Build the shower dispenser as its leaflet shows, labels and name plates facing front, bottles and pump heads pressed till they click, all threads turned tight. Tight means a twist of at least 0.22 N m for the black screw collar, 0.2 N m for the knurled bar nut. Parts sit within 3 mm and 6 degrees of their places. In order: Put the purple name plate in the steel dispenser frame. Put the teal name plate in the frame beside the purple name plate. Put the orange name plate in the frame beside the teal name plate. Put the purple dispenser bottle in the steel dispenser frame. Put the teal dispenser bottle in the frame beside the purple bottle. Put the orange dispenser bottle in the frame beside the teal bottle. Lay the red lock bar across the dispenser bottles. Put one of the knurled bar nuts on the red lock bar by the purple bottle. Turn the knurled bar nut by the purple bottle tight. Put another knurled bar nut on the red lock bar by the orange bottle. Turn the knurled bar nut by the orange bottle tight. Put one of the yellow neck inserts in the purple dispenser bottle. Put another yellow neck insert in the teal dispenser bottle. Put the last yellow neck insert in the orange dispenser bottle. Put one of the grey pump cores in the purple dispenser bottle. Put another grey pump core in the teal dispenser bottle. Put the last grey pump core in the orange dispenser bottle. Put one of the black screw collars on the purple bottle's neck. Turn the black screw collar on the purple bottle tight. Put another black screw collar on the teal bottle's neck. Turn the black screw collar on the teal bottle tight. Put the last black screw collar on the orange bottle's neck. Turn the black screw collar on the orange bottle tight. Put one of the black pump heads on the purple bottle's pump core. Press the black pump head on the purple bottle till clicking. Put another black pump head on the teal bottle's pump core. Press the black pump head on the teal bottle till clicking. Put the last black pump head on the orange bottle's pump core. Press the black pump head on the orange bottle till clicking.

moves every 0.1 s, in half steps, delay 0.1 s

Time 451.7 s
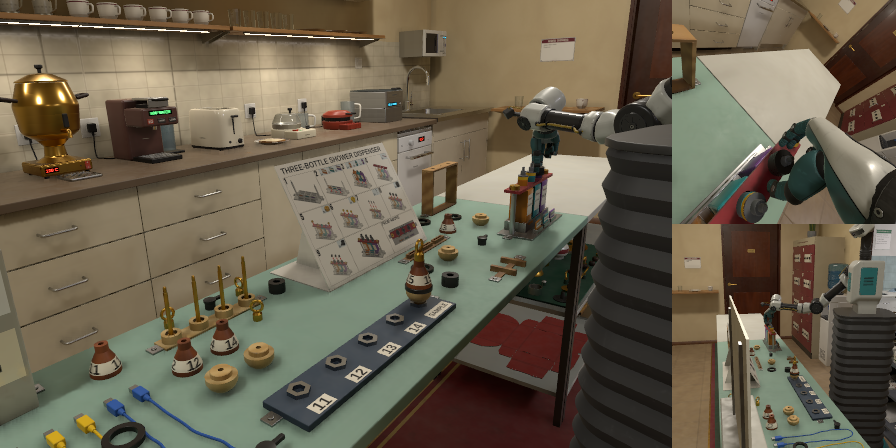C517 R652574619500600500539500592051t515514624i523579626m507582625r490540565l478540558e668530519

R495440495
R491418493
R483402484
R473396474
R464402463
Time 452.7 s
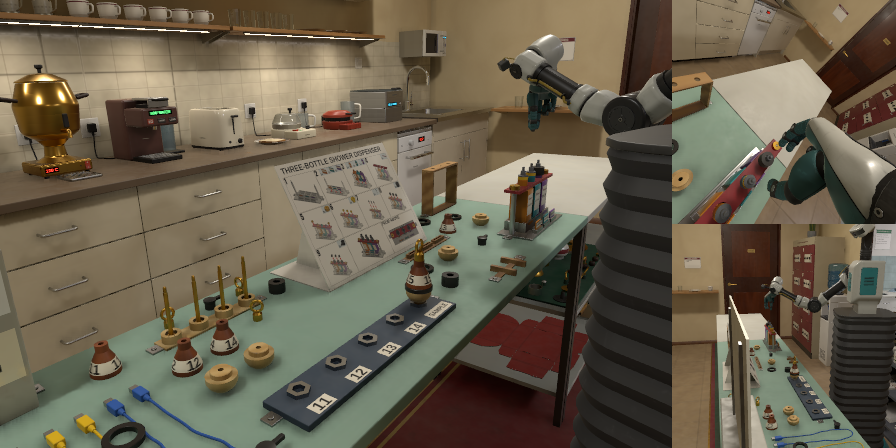C517 R641539608500600500539500592050t515514624i523579626m506579625r490540566l478539559e659526519

hold
hold
hold
hold
B501504506
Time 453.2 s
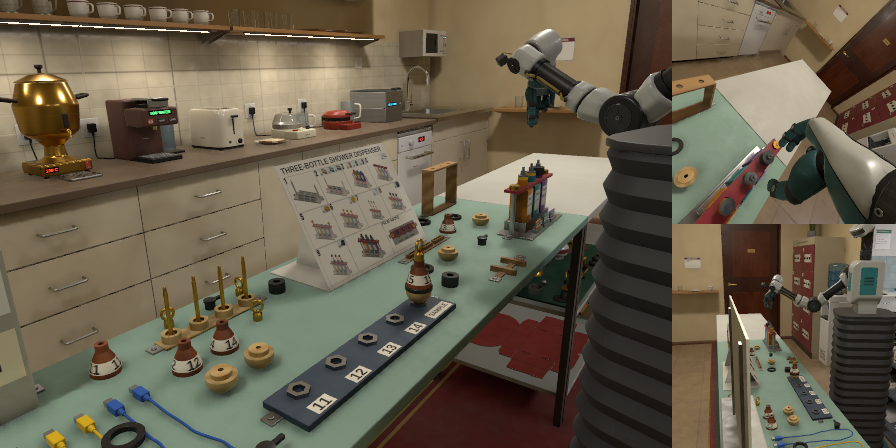C517 R640538608500600500539500592050t515514624i523579626m506579625r490540566l478539559e659526519

B503511516
B505519528
B507526539
B508534551
B509540560
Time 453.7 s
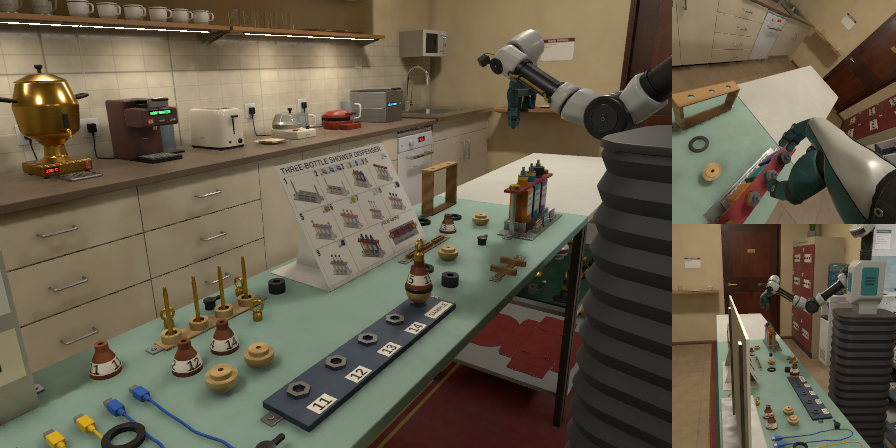C517 R616538603499600500530501595050t515514624i523579626m506579625r490540566l478539559e638526515

B510545567
B511549574
B511553579
B511554581
B511555581
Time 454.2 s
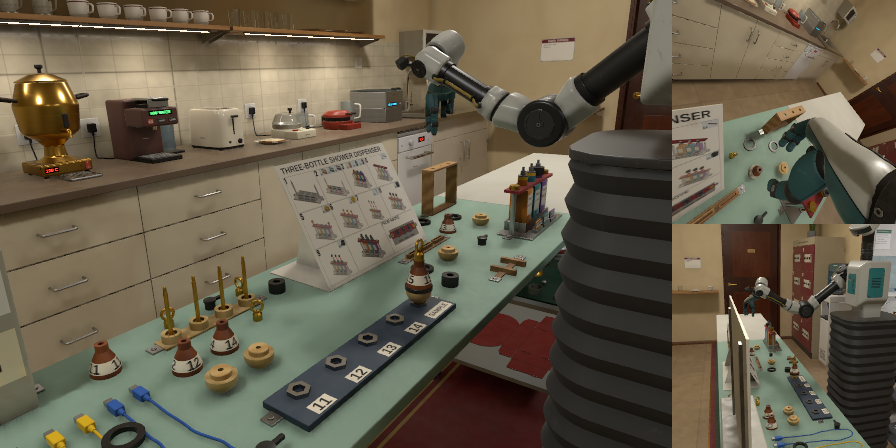C517 R551538577500600500505500600050t515514624i523579626m506579625r490540566l478539559e595526497

B512555582
B511552578
B511550574
B510544566
B509540560
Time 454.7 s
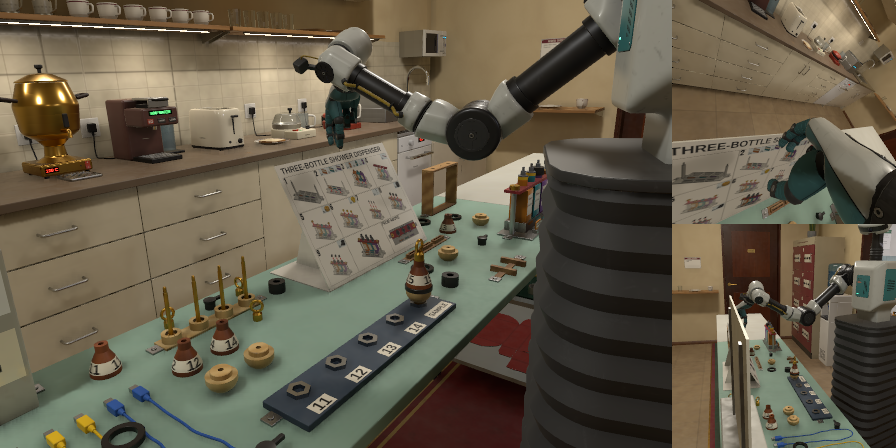C517 R487538526500600500475500597050t515514624i523579626m506579625r490540566l478539559e556526467

B507533550
B506526539
B505518528
B503510516
hold
